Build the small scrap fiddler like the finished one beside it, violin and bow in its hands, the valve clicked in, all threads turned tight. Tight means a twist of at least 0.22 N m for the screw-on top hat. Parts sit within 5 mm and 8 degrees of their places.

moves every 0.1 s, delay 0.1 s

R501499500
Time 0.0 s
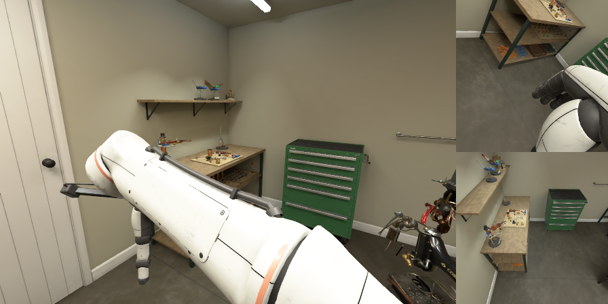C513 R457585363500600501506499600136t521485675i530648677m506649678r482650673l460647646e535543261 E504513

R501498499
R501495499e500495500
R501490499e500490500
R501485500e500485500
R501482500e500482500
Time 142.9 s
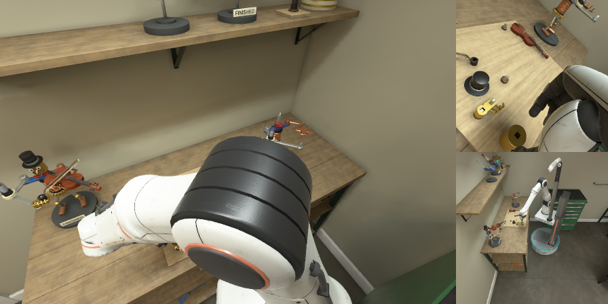C545 R454674328499600500574501567035t521527676i522606678m509562605r486557594l470555585e504540275 E500545

R501520502
R500524501
R501522500
R501515500
R501507500
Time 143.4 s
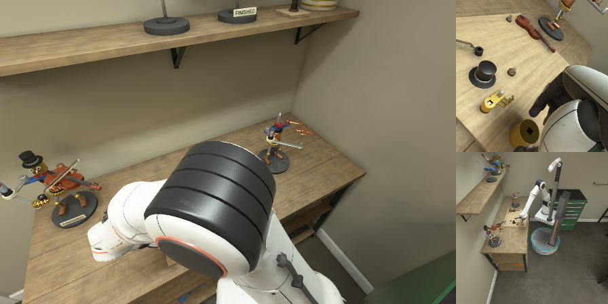C545 R454686328500600500574500567035t521527676i522606678m509562605r486557594l470555585e498544278 E500545

hold
hold
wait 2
Rt501505500i500497500
hold
Rt500505500i500497500
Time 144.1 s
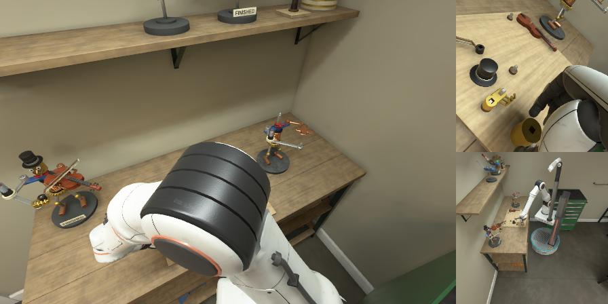C545 R454687328500600500574501567034t521528676i522605678m509562605r486557594l470555585e496545278 E500545

Rt500504500i500497500
Ri500497500
Rt500503500
Rt500503500i500497500
Rt500503500i499497500
Rt500503500
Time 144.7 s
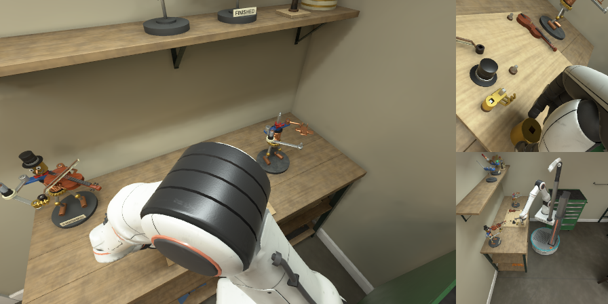C545 R453687328500600500574501567024t522535676i522600678m509562605r486557594l470555585e496545278 E500545

Rt500498500i500497500
Ri500496500
hold
Ri500496500
Rt500503500i500499500r500500499
Rt501509499i501493499m500500497r500501497l500500497
Rt501515497i501488497m500500495r500500496l501500496
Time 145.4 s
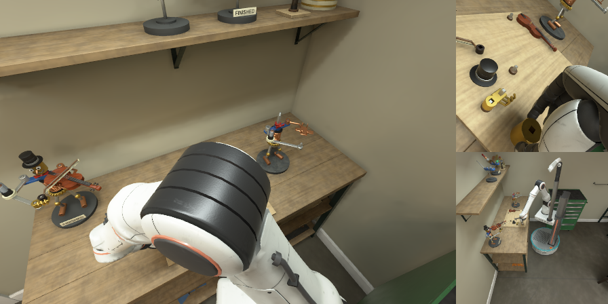C545 R454687328500600500574501567023t521534676i522596678m509562605r486557594l470555585e496545278 E500545

Rt501519495i502483495r500500496
Rt501517496m500500495r500500496l501501496
R501497500t501518496i502483496m500500496r500500496
R501494500m500500496r500501496l501501497
R501490500m500500496r500501496l500501497
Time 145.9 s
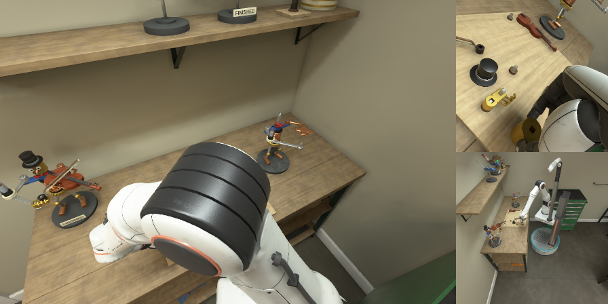C545 R454687328500600500574501567018t522538676i522594677m509562598r486557588l470556579e496545278 E500545

R501485500t501517496i502482495m500500496r500501496l500501497
R501480499m500500496r500501496l500501497
R501475500m500500496r500501496l500501497
R501479500
R501490500m500502498r499502498l500501498
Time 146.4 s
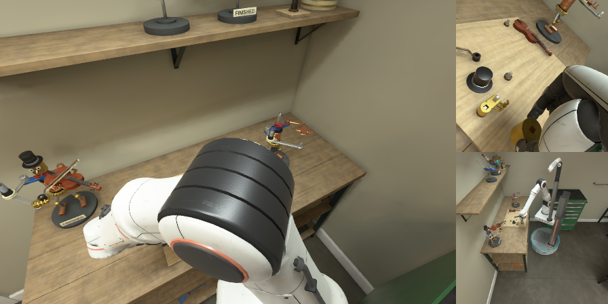C545 R454678328499600500574501567018t521538676i522594678m509562592r486558582l469558574e502541276 E500545

hold
hold
Rm500501499r500502499
R502498500
R506495505
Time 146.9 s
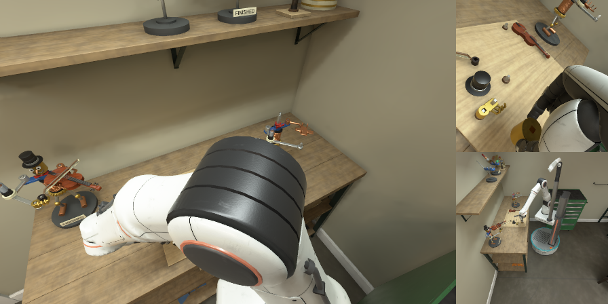C545 R454675328500600500574501567019t521538676i522594678m509564589r486561580l469559572e503541276 E500545

R511491510
R518487517
R523482524501499500500
R530478534
R534476541500499500500
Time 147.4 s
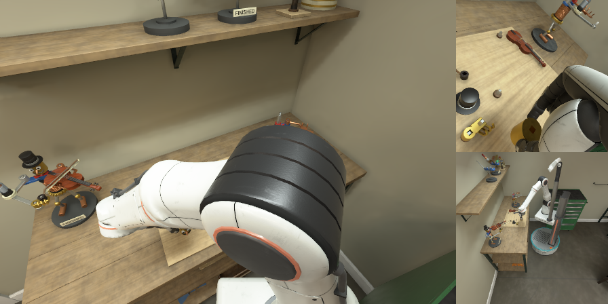C545 R462669338499600500574501568020t521538676i522594678m509564589r486561579l469559572e510538276 E500545

R536476544
R535476544
R535476545502499499500
R535475544
R536474543
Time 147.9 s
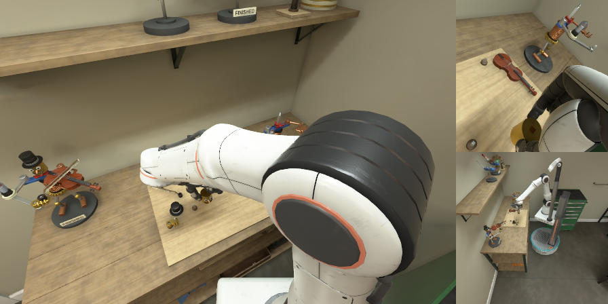C545 R481656362499600499573502569020t521538676i522594678m509564589r486561579l469559572e523535276 E500545

R536473542501500499500
R538471542
R537471541
R538470540
R538470539
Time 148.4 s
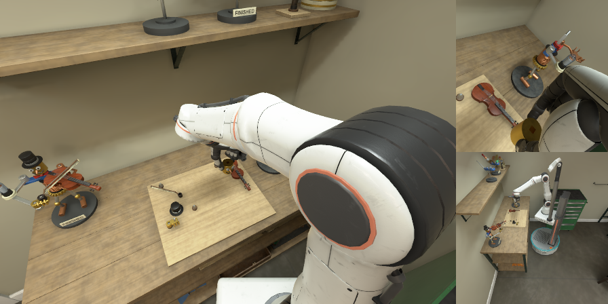C545 R501642385499600499572502569020t521538676i522594678m509564589r486561579l469559572e529534278 E500545

R538469538
R538468539
R537469538
R538468538
R539469537
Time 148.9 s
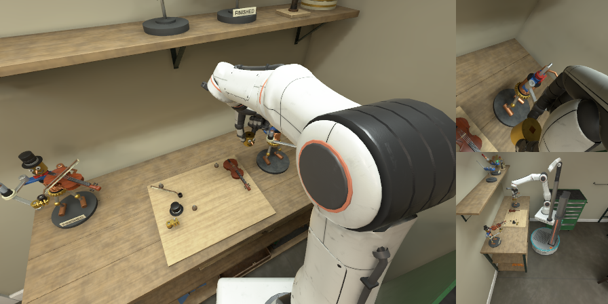C545 R522625406500600499572501569020t521538676i522594678m509564589r486561579l469559572e532535283 E500545

R539470537
R539472538
R540474540
R541483540
R540492539
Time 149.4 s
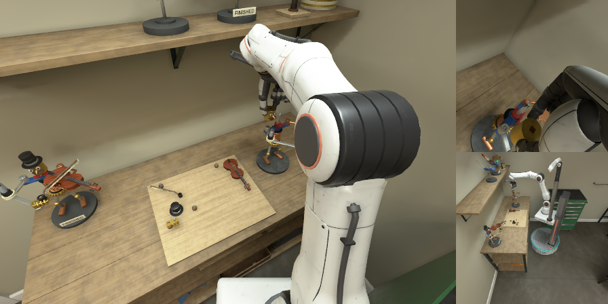C545 R544611427500600499573501569019t521538676i522594678m509564589r486561579l469559572e534539297 E500545

R531503530
R521508520
R510507509
hold
hold
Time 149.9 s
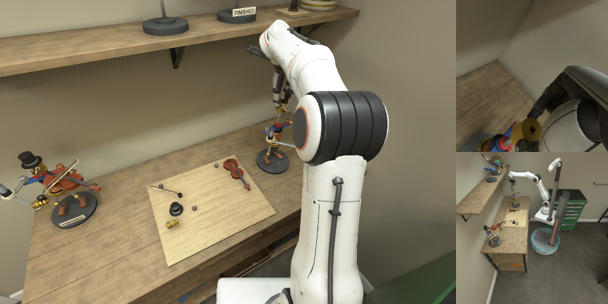C545 R556613439500600499573501569019t521538676i522594678m509564589r486561579l469559572e538546310 E500545

R499498499501499500500
hold
hold
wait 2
R500498498
R499498497
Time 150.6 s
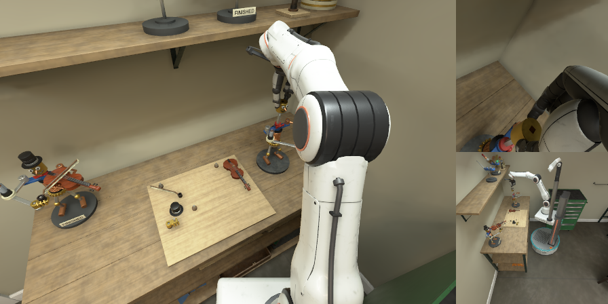C545 R556613439500600500572500569019t521538676i522594678m509564589r486561579l469559572e538546309 E500545

hold
hold
hold
R501500499
R501501499
R501503499
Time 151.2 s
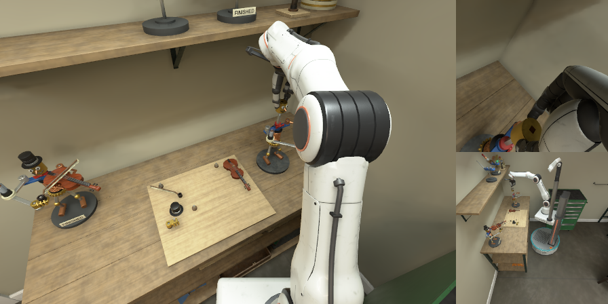C545 R556613439500600500572500569019t521538676i522594678m509564589r486561579l469559572e538545309 E500545

R501503499
R501504499
R500504499
R500504499
R500503499
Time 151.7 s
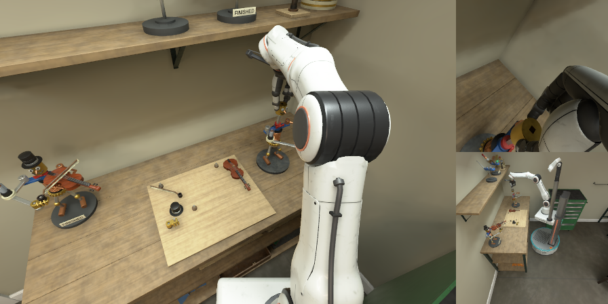C545 R556616439500600500572500569020t521538676i522594678m509564589r486561579l469559572e538546309 E500545

R501503498
R501504498
R500504499
R500504499
R500504499
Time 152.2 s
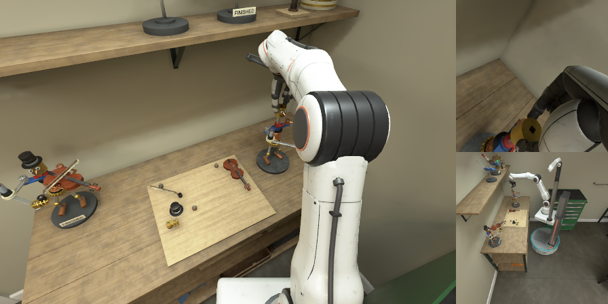C545 R556619439500600500572500569020t521538676i522594678m509564589r486561579l469559572e538546309 E500545

R501503499
R501503499
R500504499
R500504499
R500503499
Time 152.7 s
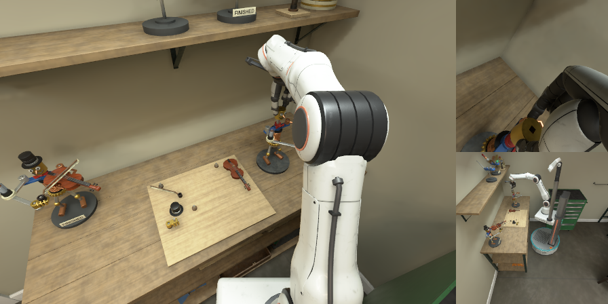C545 R556622439500600500572500569020t521538676i522594678m509564589r486561579l469559572e538546310 E500545

R501503498
R501504498
R500504499
R500504499
R500503499
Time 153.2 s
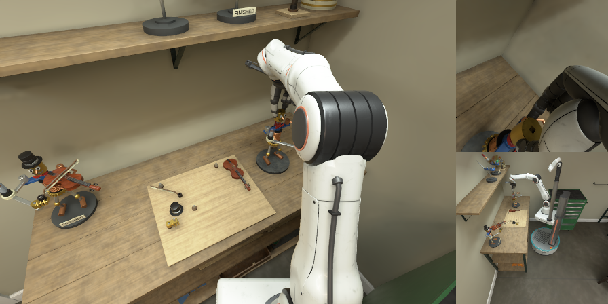C545 R556625439500600500572500569020t521538676i522594678m509564589r486561579l469559572e538546310 E500545

R501503499
R501504499
R500504498
R500504498
R500503499t500517496
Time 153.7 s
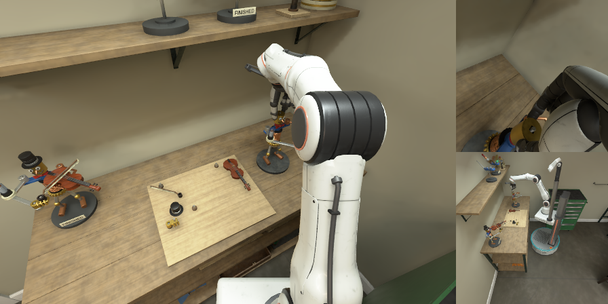C545 R556628439500600500572500569020t521538676i522594678m509564589r486561579l469559572e538546310 E500545

R501504499
R501504499
R501502499
R500501498
hold
R501498499
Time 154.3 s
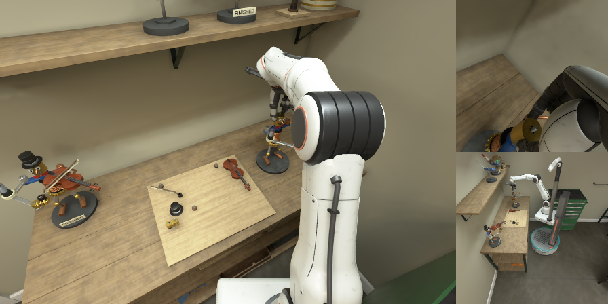C545 R556630439500600500572500569020t521538676i522594678m509564589r486561579l469559572e538547311 E500545

hold
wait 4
R500500499t500515496i502485496
Rt500506499i501494499
Rt500499500i500501500
R501499498t500499500i500501500
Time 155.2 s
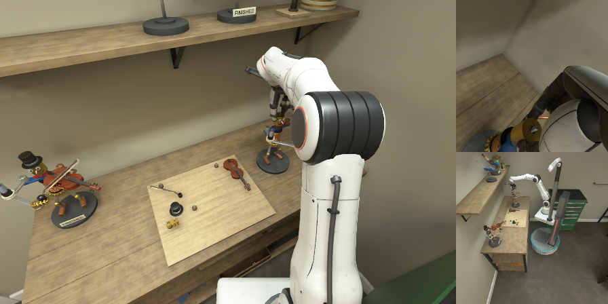C545 R556629439500600500572500569020t521538676i522594678m509564589r486561579l469559572e538547311 E500545

Rt500498500i500502500
Rt500498500i500502500
Rt500496500i500504500m500500501r500500501l500500501
R500499499t500492500i500508500m500499507r500500504l500499502
Rm500499508r500497508l501497507
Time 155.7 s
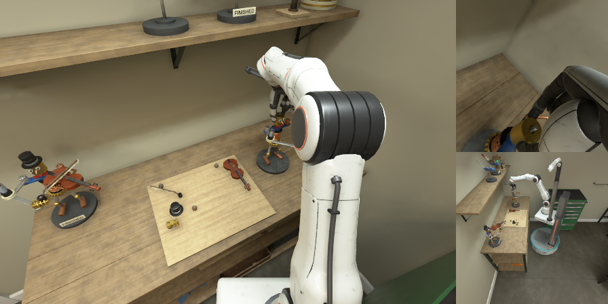C545 R556630439500600500572500569025t521534677i521598678m509564589r486561580l469559572e538547311 E500545

Rm500500508r500495507l501498505
Rm500500508r500497507l501498508
Ri500501500m500499507r500499506
Rm500498506l501499505
R494494506500499500500m500500502r500500503
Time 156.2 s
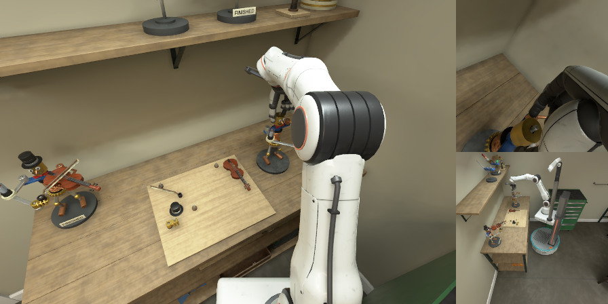C545 R556630439500600500572500569035t521527677i522605678m509563602r486557591l469556582e538547311 E500545

R486488514500498500500m500500502
R469491508500496500500
R453500493500495500500
R446509479501494500500
R448515471501493500500
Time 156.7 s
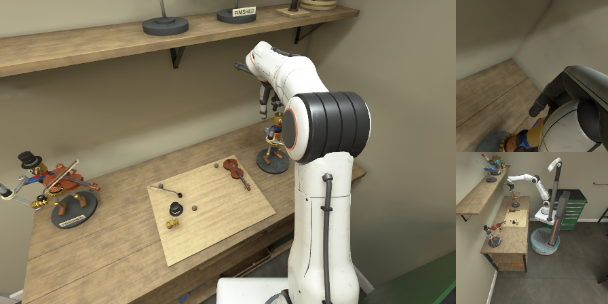C545 R543627441500600500568500573035t521527677i521606678m509562605r486557593l470555584e534548312 E500545

R451519467500494501500
R452520465500494501500
R453520464500494501500
R454521464499494501500
R455521464499494501500
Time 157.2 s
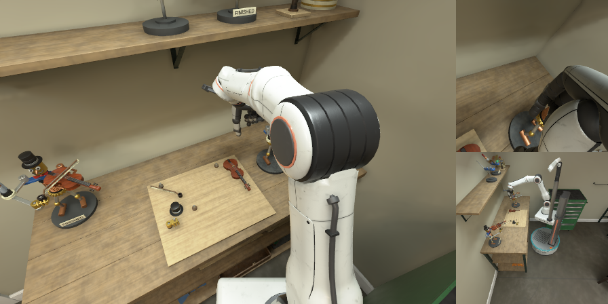C545 R515637425500600501559499581035t521527677i522606678m509562605r486557593l470555584e528541300 E500545

R454522463499494501500
R454522462499494501500
R456521463499494501500
R456522462499494501500
R456523461499494501500
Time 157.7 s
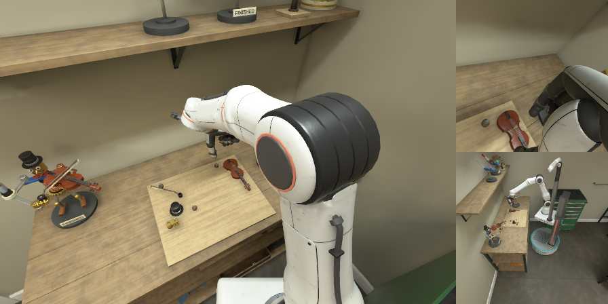C545 R489650405500600501550499587035t521527677i522606678m509562605r486557593l470555584e522539292 E500545

R458524460499493501500
R460524459499493501500
R461525458499493501500
R462525458499493501500
R462524459499494502500
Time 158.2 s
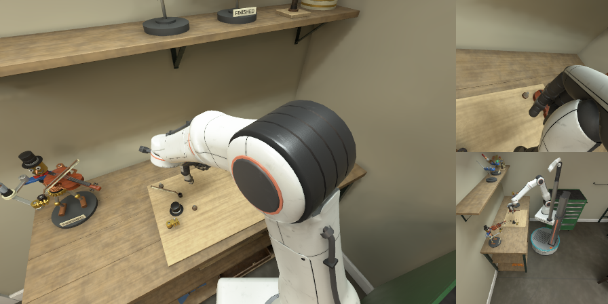C545 R465663383500600501538499592035t521527677i522606678m509562605r486557593l470555584e515539288 E500545

R460524460499495502500
R467520467499496501500
R476513477499497501500
R488506488
hold
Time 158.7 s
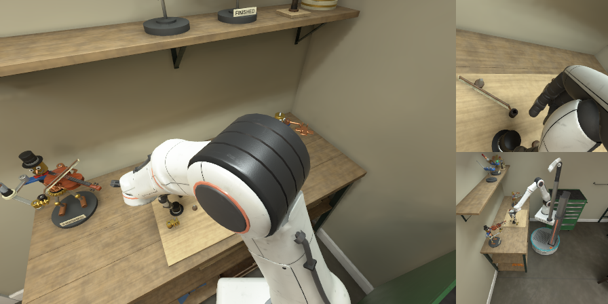C545 R447675364499600501530500595035t521527677i522606678m509562605r486557593l470555584e505542286 E500545

R501499500
hold
R501499500500500500500
hold
R501502500t501503500i500497500
R501507500t500505500i500496500m500500499
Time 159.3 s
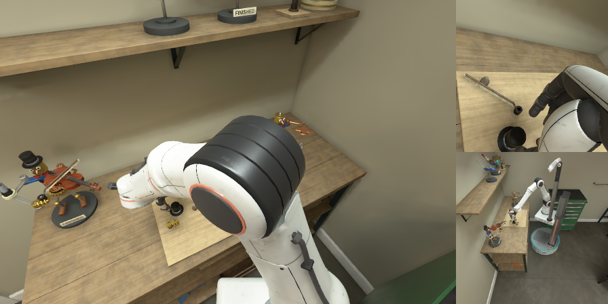C545 R445676363498600500530500595035t521527677i522606678m509562605r486557593l470555584e505542286 E500545

R501514500t500501500i500499500m499500500
R501521500t500503500i500497500
R501524500t500499500i500499500m500500501
R501520500t500501500
R501513500t500499500
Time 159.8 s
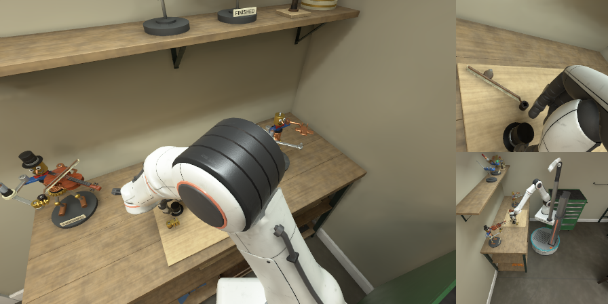C545 R445685364498600500530501595030t521531677i522602678m508562605r486557593l470555584e500546289 E500545

hold
R501500499
hold
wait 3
R501500500
R502500500
